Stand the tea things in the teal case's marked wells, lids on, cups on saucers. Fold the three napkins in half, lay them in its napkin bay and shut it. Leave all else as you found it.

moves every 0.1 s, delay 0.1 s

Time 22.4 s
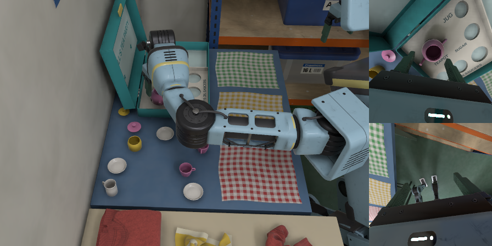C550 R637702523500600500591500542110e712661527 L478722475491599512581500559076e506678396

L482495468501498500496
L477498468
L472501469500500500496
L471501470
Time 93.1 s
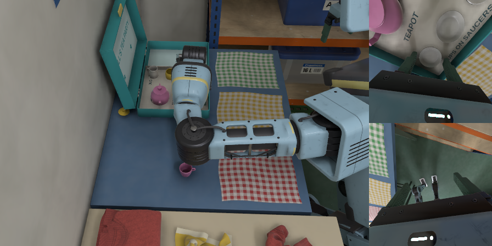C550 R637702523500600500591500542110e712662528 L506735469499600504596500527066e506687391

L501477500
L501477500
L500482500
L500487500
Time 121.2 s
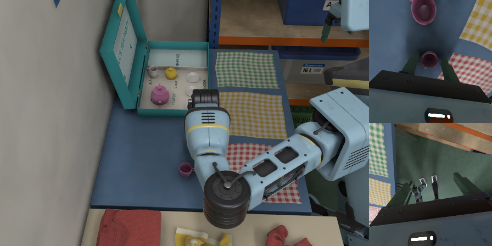C550 R637702523500600500591500542110e712661527 L513737424500600505600500504056e521679345

L500500500500500500497
hold
L500500500500499500497
L500500500
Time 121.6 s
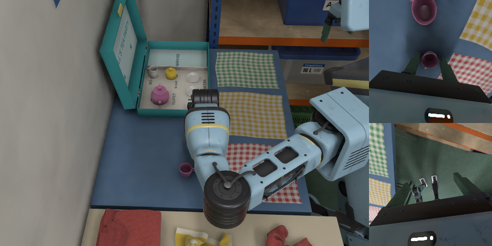C550 R637702523500600500591500542110e712661527 L513737424500600505600500504050e521679345

L500500500500500500497
hold
L500500500500500500497
hold
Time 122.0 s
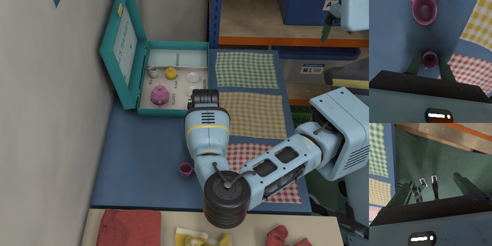C550 R637702523500600500591500542110e712661527 L513737424500600505600500505044e521679345

L500500500500500500497
hold
L500500500500500500497
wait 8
L500490500
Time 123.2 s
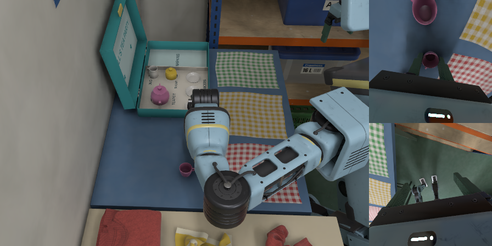C550 R637702523500600500591500542110e712661527 L513736424500600505600500505038e521679345

L500479502
L500472507
L499471512
L498476523500499500500
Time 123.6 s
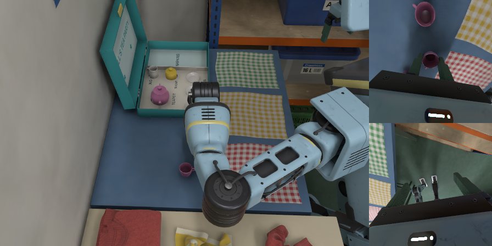C550 R637702523500600500591500542110e712661527 L513729425500600506600500505038e520679346

L497482533500498501500
L497491537499498500500
L497497537
L498500537500499500500
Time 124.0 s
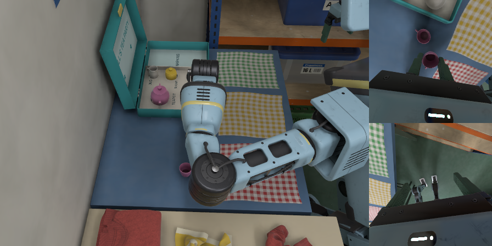C550 R637702523500600500591500542110e712661527 L512721438500600505600500507038e513679359

L498500538
L497500539500499501500
L496500540e491497539
L497500541501499501500
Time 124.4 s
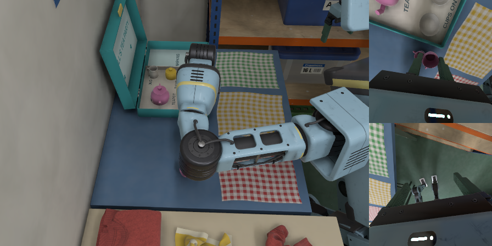C550 R637702523500600500591500542110e712661527 L511721455500600505600500509038e507679376

L497499541
L497501540500499500500
L496501541500499500500
L497500541500499501500
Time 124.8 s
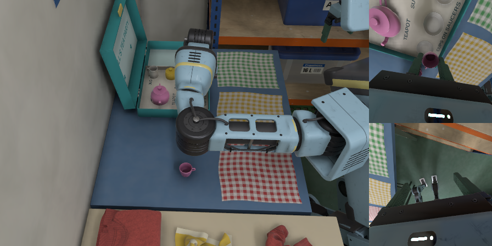C550 R637702523500600500591500542110e712661527 L510721472499600505600500510038e506678394

L497499540501499501500
L497499538501498501500e506496536
L497500537e508495536
L497501537e510497536
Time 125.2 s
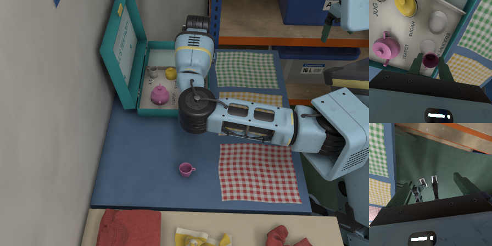C550 R637702523500600500591500542110e712661527 L509721490499600505599500512038e508678411

L497505535
L497513528
L498519520
L499520511
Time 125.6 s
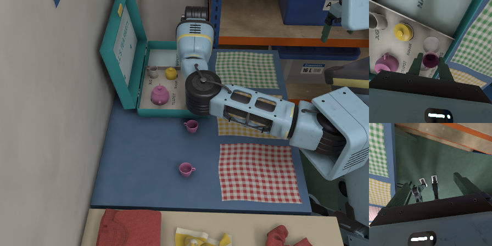C550 R637702523500600500591500542110e712661527 L508724505499600505599500512038e512678425

L499516504
L500509501
hold
L500500500
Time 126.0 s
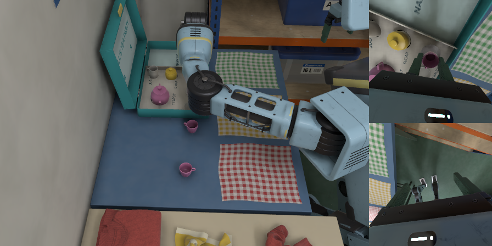C550 R637702523500600500591500542110e712661527 L508730507499600505599500512038e513681428

hold
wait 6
L500502500
L501504499
L501506499
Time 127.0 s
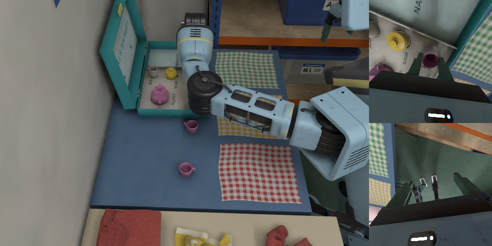C550 R637702523500600500591500542110e712661527 L508731507499600505599500512038e513681428

L500506500
L500506500
L500506500
L500505500
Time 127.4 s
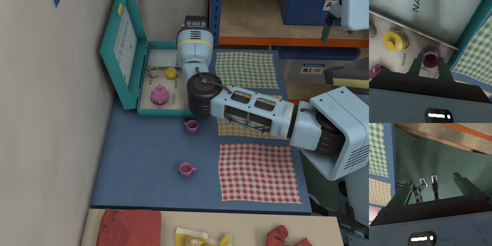C550 R637702523500600500591500542110e712661527 L508734507499600505599500512038e513682427

L500504500
L500503500
hold
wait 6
L500501500500499500517
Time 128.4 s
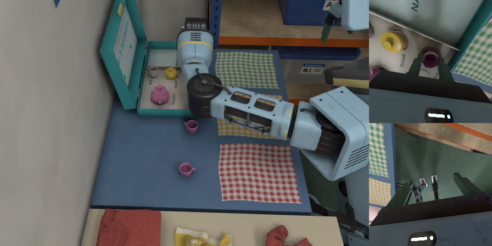C550 R637702523500600500591500542110e712661527 L508735507499600505599500512038e513683427

hold
L500501500500500500500
hold
L500495500
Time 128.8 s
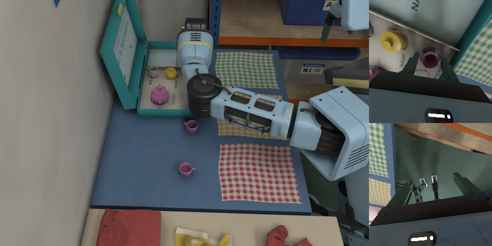C550 R637702523500600500591500542110e712661527 L508735507499600505599500513055e513683427

L500481499
L500475499e499486499
L500484499
hold
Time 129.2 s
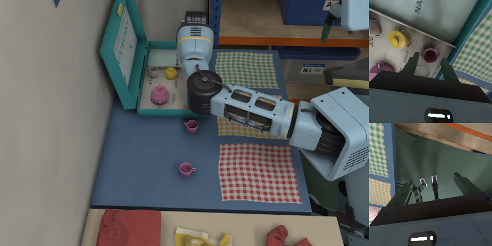C550 R637702523500600500591500542110e712661527 L508728507499600506599500513055e513680427

hold
hold
L500496494500496500500
L499491487500492500500
L498487480500488500500
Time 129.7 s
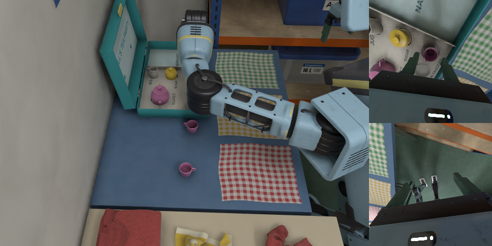C550 R637702523500600500591500542110e712661527 L508727506499600505599500515055e512679426

L499486475500485499500
L499489471500485499500
L498495468499486499500
L497499464499488500500
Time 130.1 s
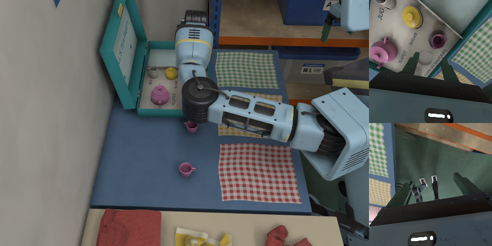C550 R637702523500600500591500542110e712661527 L507722496498600505594500535055e509678416

L497500462500490500500
L497500459500491499500
L498500457499491499500
L497500455499491499500
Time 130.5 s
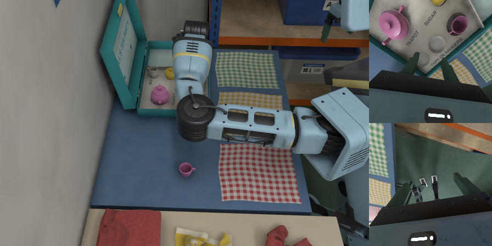C550 R637702523500600500591500542110e712661527 L506721479497600505587500550055e506679400

L497500453500491499500
L497501452500490499500
L497500452500490500500
L497500452499491500500
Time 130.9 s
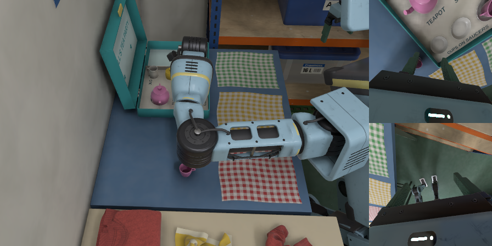C550 R637702523500600500591500542110e712661527 L504721459497600505579500562055e507679380

L496500451499491499500
L496500451500491499500
L497500452500491500500e520501455
L497500453500490500500e522503458
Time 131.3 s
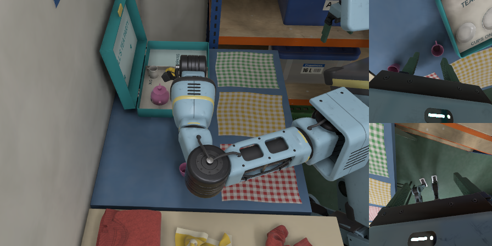C550 R637702523500600500591500542110e712661527 L503721437496600504569500572055e513679359

L496500454500490499500e524505461
L496501456499491499500
L497502458499492500500
L498506464500494500500
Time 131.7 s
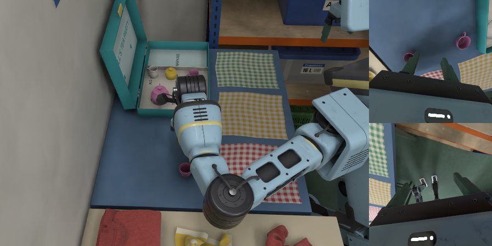C550 R637702523500600500591500542110e712661527 L501721417496600503558500581055e523680342

L498512471
L498515478e516502485
L499513484e512503489
L499507492e506502495
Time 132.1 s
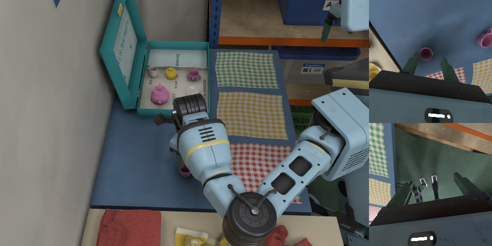C550 R637702523500600500591500542110e712661528 L500726404496600503554500584055e532680332

Le502501498
hold
hold
hold
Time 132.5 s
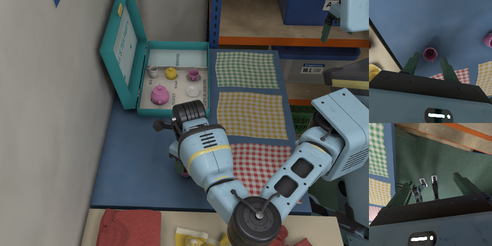C550 R637702523500600500591500542110e712661528 L500727402496600503554500584055e534681330

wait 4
L500504500
L500507500
L500510500
L500513500
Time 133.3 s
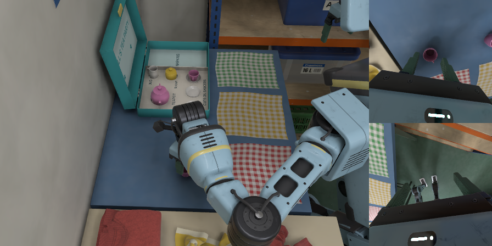C550 R637702523500600500591500542110e712661528 L500729402496600503554500584055e534681330

L500514500
L500513500
L500510500
L500507500
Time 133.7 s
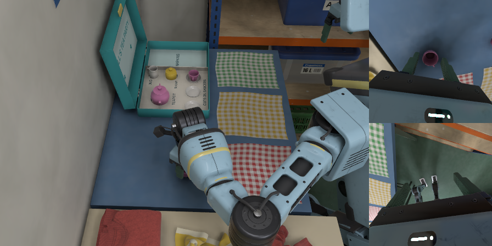C550 R637702523500600500591500542110e712661528 L500735402496600503554500584055e534681330

hold
hold
L500500500500500500497
hold
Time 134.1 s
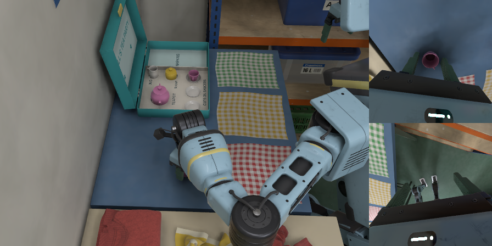C550 R637702523500600500591500542110e712661528 L500736402496600503554500584055e534680330

L500500500500500500497
hold
L500500500500500500497
hold
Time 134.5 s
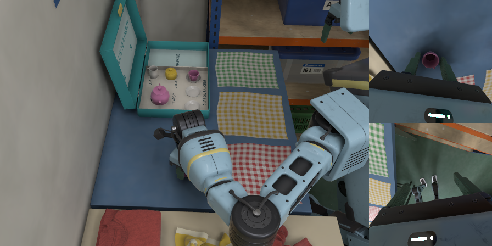C550 R637702523500600500591500542110e712661528 L500736402496600503554500584049e534680330

L500500500500500500497
hold
L500500500500500500497
hold
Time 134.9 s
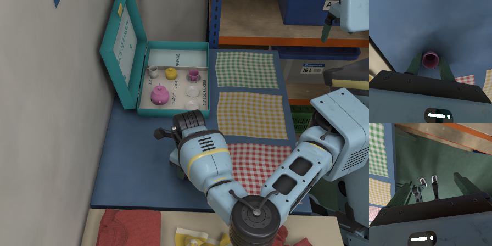C550 R637702523500600500591500542110e712661528 L500737402496600503554500584043e534680330

L500500500500500500497
hold
L500500500500500500497
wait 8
L500490501e499503501
L500480502e498503502
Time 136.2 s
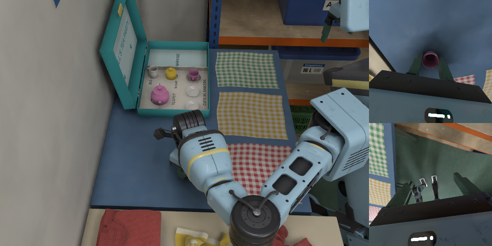C550 R637702523500600500591500542110e712661528 L500736402496600503554500584038e534680330

L500474505500502500500e495501504
L500472509500506500500
L501475519500510500500
L502481529499513500500
